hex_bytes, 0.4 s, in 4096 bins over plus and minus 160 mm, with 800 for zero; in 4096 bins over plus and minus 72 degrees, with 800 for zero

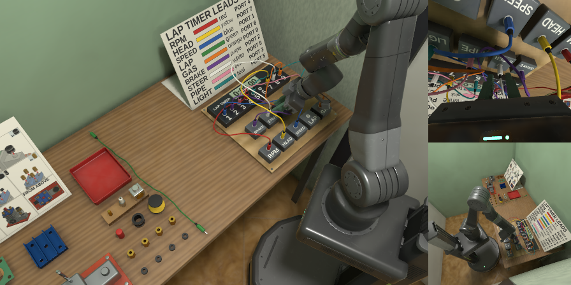R 228 947 785, -51 84 17, -30 1 -95, 23. Base. Camera 1042, 1 83 56, 100 -1 0

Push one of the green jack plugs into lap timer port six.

5AF8133C88F1758735CA2800800800
